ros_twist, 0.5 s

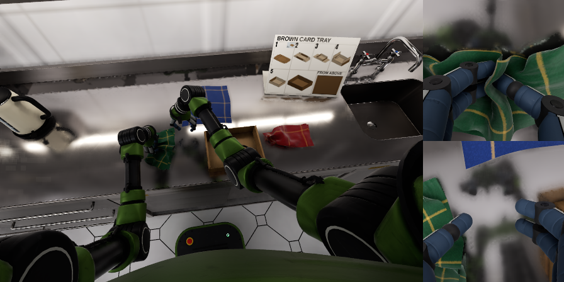R 618 42 63, -1 -7 -100, -13 -99 7, 45, tips 0 -32 146, 12 31 146, -12 31 147. L 553 200 17, 1 0 -100, 93 -37 1, 0, tips 0 7 142, 12 -5 145, -12 -6 145. Base. Camera 98 -9 848, 48 -7 -88, -15 -99 0

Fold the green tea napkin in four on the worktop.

right_twist: {linear: {x: -0.016, y: -0.009, z: 0.020}, angular: {x: 0.06, y: -0.11, z: 0.31}}
right_gripper: {position: 0.040}
right_thumb: {thumb_x: 0.000, thumb_y: 0.004, thumb_z: 0.000}
right_index: {index_x: 0.000, index_y: -0.005, index_z: 0.001}
right_middle: {middle_x: 0.000, middle_y: -0.006, middle_z: 0.001}
left_twist: {linear: {x: -0.001, y: 0.001, z: 0.007}, angular: {x: -0.23, y: 0.11, z: -0.01}}
left_gripper: {position: 0.000}
left_thumb: {thumb_x: 0.000, thumb_y: 0.000, thumb_z: 0.000}
left_index: {index_x: 0.000, index_y: 0.000, index_z: 0.000}
left_middle: {middle_x: 0.000, middle_y: 0.000, middle_z: 0.000}
cmd_vel: {linear: {x: 0.000, y: 0.000}, angular: {z: 0.000}}
